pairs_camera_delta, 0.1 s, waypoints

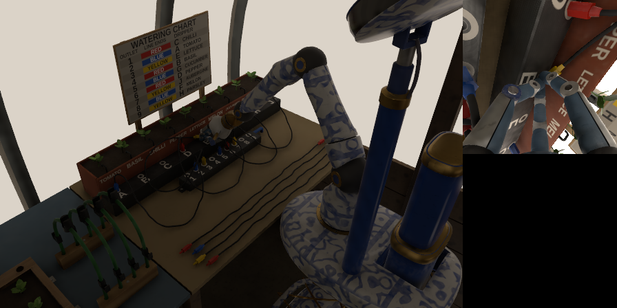R -102 -66 1648, -58 33 74, -44 -90 6, 0, tips 0 0 146, 11 1 150, -9 6 150. Base. Camera 1037, -1 -79 -62

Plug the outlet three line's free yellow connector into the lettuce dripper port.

position x=+0 y=+0 z=+1 rotation rx=+0.2 ry=-0.2 rz=+0.2 grip=+25 thumb thumb_x=+0 thumb_y=+16 thumb_z=-10 index index_x=-31 index_y=-13 index_z=-22 middle middle_x=+29 middle_y=-16 middle_z=-21 | base forward=+0 left=+0 turn_left=+0.0
